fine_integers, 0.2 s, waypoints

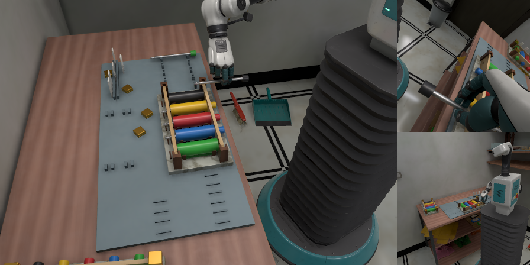R 358 -311 926, -1 0 -100, 36 93 0, 5, tips 15 36 124, 24 55 125, 7 56 125, -10 43 56, -22 42 51. Base. Camera 873 416 1621, -34 -59 -73, -86 50 -1
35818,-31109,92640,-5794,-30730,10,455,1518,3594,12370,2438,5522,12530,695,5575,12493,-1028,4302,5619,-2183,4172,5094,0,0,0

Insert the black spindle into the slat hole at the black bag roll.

31633,-29892,91314,-5784,-30703,-55,0,1684,4989,11872,2267,4816,12256,563,4901,12121,-1064,4249,5601,-2139,4173,5082,11,5,1
